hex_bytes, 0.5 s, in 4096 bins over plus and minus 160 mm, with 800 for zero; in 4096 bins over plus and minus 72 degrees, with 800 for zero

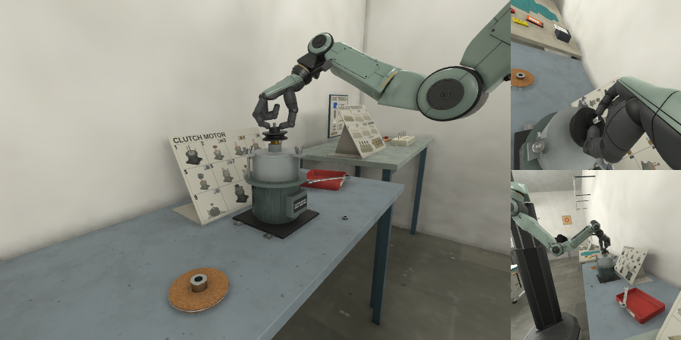R 52 57 718, -10 99 0, -99 -11 -4, 13, tips 22 32 129, 23 76 131, 8 53 82, -13 49 74. Base. Camera 337, -1 24 97, 100 4 0

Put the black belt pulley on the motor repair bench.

8238715687FF7FE808FFF8008008008008008008008077CA8008187BC800800800
